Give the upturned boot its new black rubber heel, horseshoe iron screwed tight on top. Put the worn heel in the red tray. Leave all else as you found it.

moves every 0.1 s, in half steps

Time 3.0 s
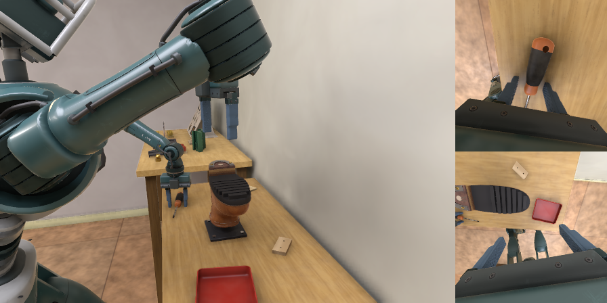C513 R489530414501600500549500413110e495489341 L443618519500600500600500500046e381523528

L500508500500500500460
L500508500500500500460
L498508500500500500467
hold
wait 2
L500502500
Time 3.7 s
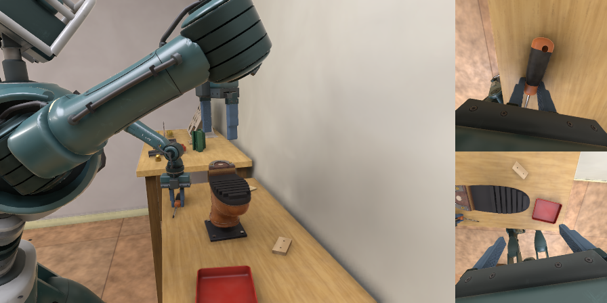C513 R489530414500600500549500413110e495489341 L443618519500600500600500500025e381523528

L500494500
L500480500
L500464500
L500450500
L500440500
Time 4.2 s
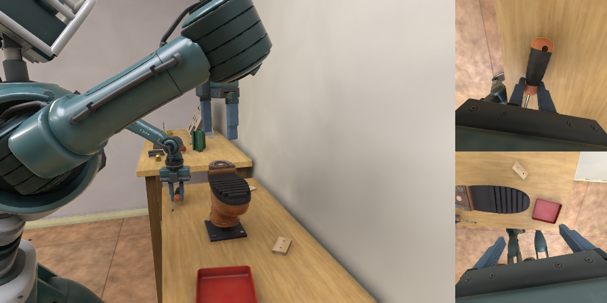C513 R489530415500600500549499413110e495489341 L443611519500600500600500500025e378521528

L500422500e478468501
L500406500e474462500
L500398500e473462498
L498398498500500500500
L500396500
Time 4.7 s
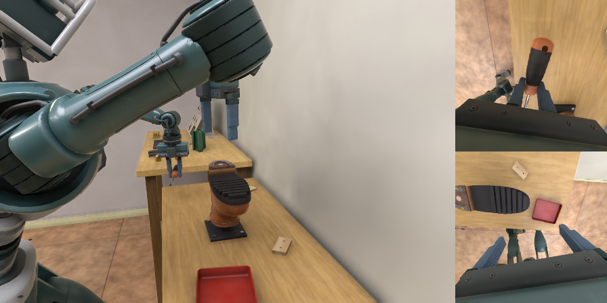C513 R489530415500600500549499413110e495488341 L443586519501600500600499500025e371512528

L500398500
L500400498
L500400498
L498412500e497470494
L500430500
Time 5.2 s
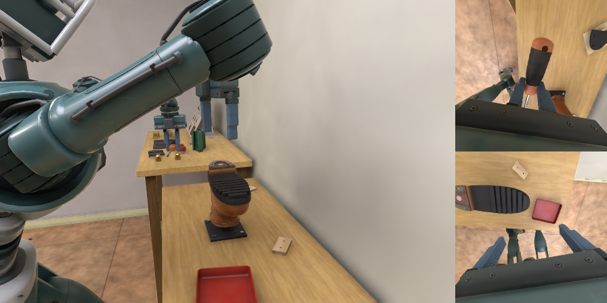C513 R489530415500600500549499413110e495488341 L443561519500600500600500500025e368506527

L500454500
L500472500
L500486500
hold
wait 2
B500501500
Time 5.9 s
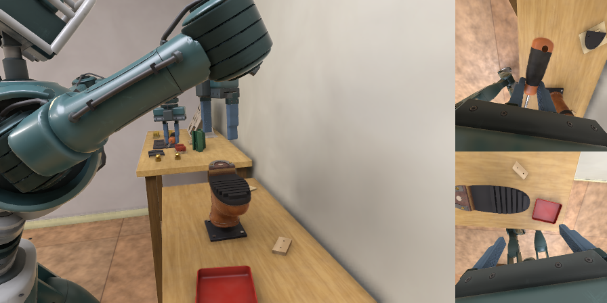C513 R489530415500600500549499413110e495488341 L443555519500600500600500500025e368503526

B502505499
B504510497
B506515495
B507520494
B509524494
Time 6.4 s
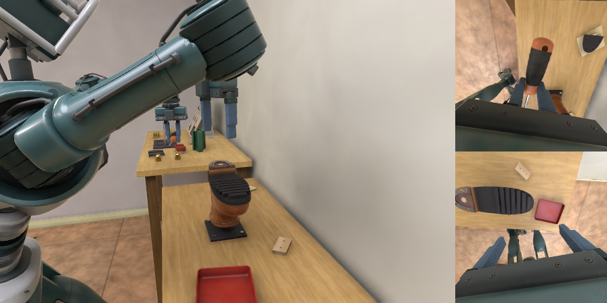C513 R488530419500600500548500412110e493488345 L444555524500600500600500499025e369503533

B511529493
B512532491
B513534490
B514536490
B514537490
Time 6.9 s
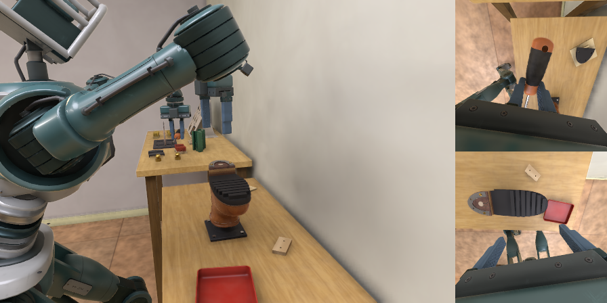C513 R487530434500600500545500411110e489488360 L445555540500600500600500495025e371503551

B514538489
B514538489
L500500500 B514537489
B514535490
B513533491
